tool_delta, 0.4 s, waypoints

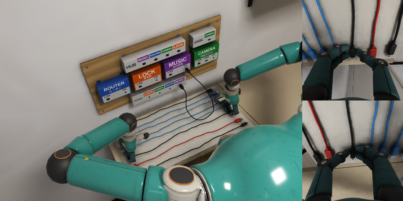R 279 955 825, 8 99 8, -38 -4 92, 13, tips 0 -15 145, 12 15 146, -12 15 146. L -191 955 607, -10 99 2, 27 4 -96, 13, tips 0 16 145, 12 -15 146, -12 -15 147. Base. Camera 980, -8 71 70, 99 11 0

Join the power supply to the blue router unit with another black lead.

R500500504500500499487t500503500i500496500m500496500 L500500504500500501487t500494498i500505499m500506499
